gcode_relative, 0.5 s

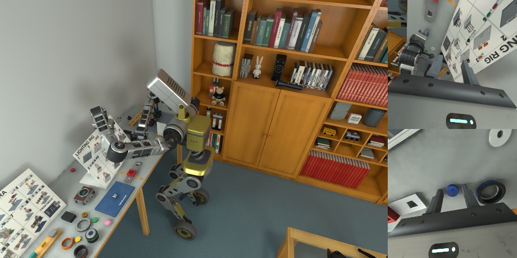R 327 50 16, 0 0 -100, -6 -100 0, 46. L 442 224 314, 11 -33 -94, 95 32 0, 45. Base. Camera -389 1094 1227, 24 -75 -62, -94 -33 3

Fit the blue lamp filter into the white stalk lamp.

T1 G91 G1 X-0.2 Y0.0 Z6.5 A0.0 B0.0 C-0.4 S17.7
